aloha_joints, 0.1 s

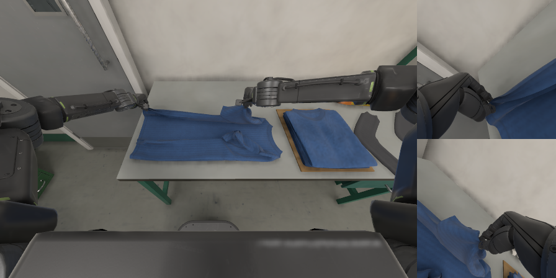R joints 109 42 -123 110 42 -55 91, 591 -160 303, 21 0 -98, 98 0 21, 0, tips 12 32 105, 18 41 105, 3 38 105, -11 38 103, -23 40 92. L joints 91 45 -122 71 51 -22 64, 688 324 202, 21 0 -98, -98 0 -21, 0, tips 13 -26 104, 18 -39 104, 3 -39 105, -11 -39 103, -24 -40 92. Torso joints 683. Base. Head 0 54. Camera 127 0 704, 58 0 -82, 0 -100 0
[1.587, 0.783, -2.129, 1.235, 0.883, -0.382, 1.125, 0.00, 0.013, -0.026, 0.104, 0.018, -0.039, 0.104, 0.003, -0.039, 0.105, -0.011, -0.039, 0.103, -0.024, -0.040, 0.092, 1.899, 0.735, -2.142, 1.920, 0.728, -0.956, 1.593, 0.00, 0.012, 0.032, 0.105, 0.018, 0.041, 0.105, 0.003, 0.038, 0.105, -0.011, 0.038, 0.103, -0.023, 0.040, 0.092, 0.683, 0.000, 0.000, 0.000, -0.002, 0.951]

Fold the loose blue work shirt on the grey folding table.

[1.585, 0.766, -2.134, 1.208, 0.908, -0.372, 1.109, 0.00, 0.016, -0.058, 0.089, 0.015, -0.022, 0.094, 0.004, -0.028, 0.100, -0.011, -0.039, 0.102, -0.024, -0.040, 0.092, 1.899, 0.735, -2.142, 1.920, 0.728, -0.956, 1.592, 0.00, 0.017, 0.068, 0.085, 0.015, 0.022, 0.095, 0.005, 0.028, 0.100, -0.011, 0.039, 0.103, -0.023, 0.040, 0.092, 0.683, -0.003, 0.000, 0.000, -0.001, 0.951]
